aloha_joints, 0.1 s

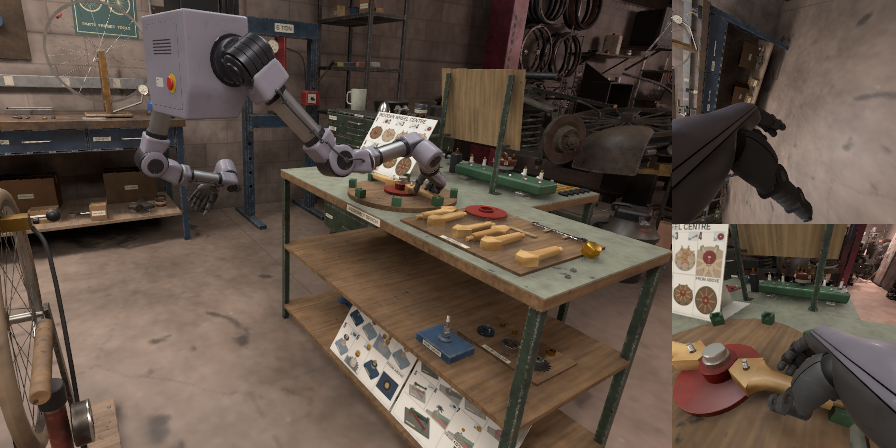R joints 37 12 64 37 -60 10, 696 -288 851, 9 53 -84, 99 -16 1, 36, tips 15 22 125, 23 72 126, 5 73 125, -11 40 63, -27 38 57. L joints -20 12 95 -24 -95 69, 188 445 667, -52 1 -85, -22 -97 12, 96, tips 15 12 123, 26 -105 124, 5 -106 125, -16 -106 122, -40 -102 103. Torso joints 433. Base. Camera -527 -1186 1232, 63 70 -33, 75 -66 4
[-0.346, 0.210, 1.653, -0.424, -1.659, 1.209, 1.00, 0.015, 0.012, 0.123, 0.026, -0.105, 0.124, 0.005, -0.106, 0.125, -0.016, -0.106, 0.122, -0.040, -0.102, 0.103, 0.644, 0.215, 1.109, 0.644, -1.052, 0.172, 0.37, 0.015, 0.022, 0.125, 0.023, 0.072, 0.126, 0.005, 0.073, 0.125, -0.011, 0.040, 0.063, -0.027, 0.038, 0.057, 0.433, 0.000, 0.000, 0.000]

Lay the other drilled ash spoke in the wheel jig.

[-0.346, 0.209, 1.653, -0.425, -1.659, 1.209, 1.00, 0.015, 0.012, 0.123, 0.026, -0.105, 0.124, 0.005, -0.106, 0.125, -0.016, -0.106, 0.122, -0.040, -0.102, 0.103, 0.649, 0.228, 1.167, 0.647, -1.108, 0.186, 0.36, 0.015, 0.022, 0.125, 0.022, 0.072, 0.126, 0.005, 0.072, 0.125, -0.012, 0.040, 0.065, -0.027, 0.038, 0.061, 0.433, 0.000, 0.000, 0.000]
